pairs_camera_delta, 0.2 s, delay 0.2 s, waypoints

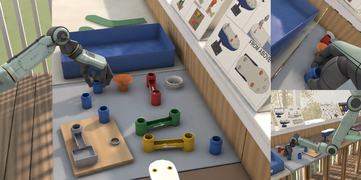R -156 -30 1538, 3 83 55, 99 -11 11, 30, tips 20 31 148, 31 80 149, 8 82 150, -13 49 73. Base. Camera 857, -3 -84 -55

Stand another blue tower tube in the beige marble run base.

position x=+0 y=+1 z=+0 rotation rx=-0.3 ry=-0.9 rz=-0.2 grip=-15 thumb thumb_x=+1 thumb_y=+22 thumb_z=-6 index index_x=-1 index_y=-10 index_z=-3 middle middle_x=+0 middle_y=-11 middle_z=-4 ring ring_x=+0 ring_y=+1 ring_z=-3
